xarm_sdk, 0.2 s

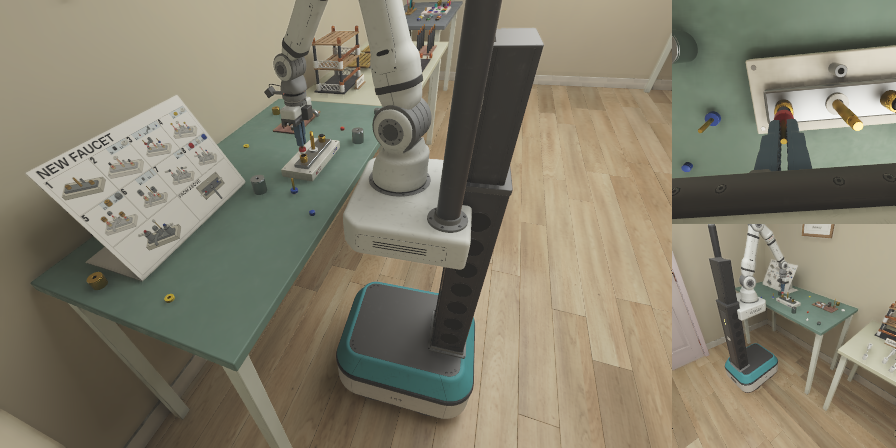R 386 -99 975, 1 0 -100, -8 -100 0, 6. Base. Camera -61 795 1457, 29 -71 -64, -95 -31 -8
arm.set_servo_cartesian([386.0, -98.7, 974.9, 180.0, -0.6, -4.6])
arm.set_gripper_position(44)
base.move(0.0, 0.0, 0.0)

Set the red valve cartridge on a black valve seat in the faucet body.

arm.set_servo_cartesian([386.0, -98.7, 967.7, 180.0, -0.7, -4.7])
arm.set_gripper_position(0)
base.move(0.1, 0.0, 0.0)
